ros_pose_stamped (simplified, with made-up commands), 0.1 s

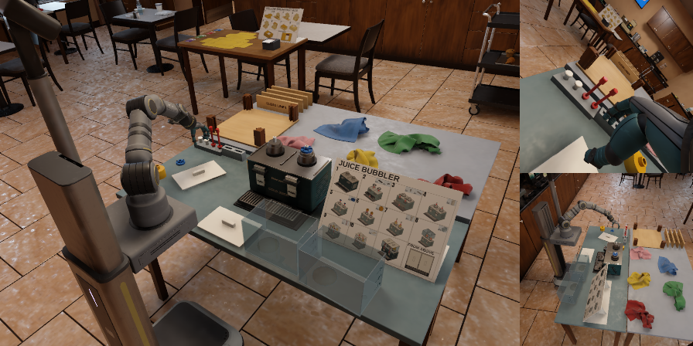R 581 287 142, 1 -2 -100, 100 0 1, 54, tips 13 6 104, 18 72 106, 3 73 105. Base. Camera -487 -956 1005, 64 53 -55, 60 -79 -7
pose: {position: {x: 0.5811, y: 0.2872, z: 0.1418}, orientation: {x: 0.706, y: 0.708, z: -0.005, w: 0.009}}
gripper: {position: 0.0540}
thumb: {thumb_x: 0.0132, thumb_y: 0.0059, thumb_z: 0.1043}
index: {index_x: 0.0176, index_y: 0.0724, index_z: 0.1057}
middle: {middle_x: 0.0033, middle_y: 0.0726, middle_z: 0.1052}
base: {forward: 0.0000, left: 0.0000, turn_left: 0.000}

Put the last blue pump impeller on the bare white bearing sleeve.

pose: {position: {x: 0.5612, y: 0.3378, z: 0.1045}, orientation: {x: 0.706, y: 0.708, z: -0.001, w: 0.005}}
gripper: {position: 0.0544}
thumb: {thumb_x: 0.0133, thumb_y: 0.0060, thumb_z: 0.1043}
index: {index_x: 0.0176, index_y: 0.0719, index_z: 0.1057}
middle: {middle_x: 0.0033, middle_y: 0.0728, middle_z: 0.1052}
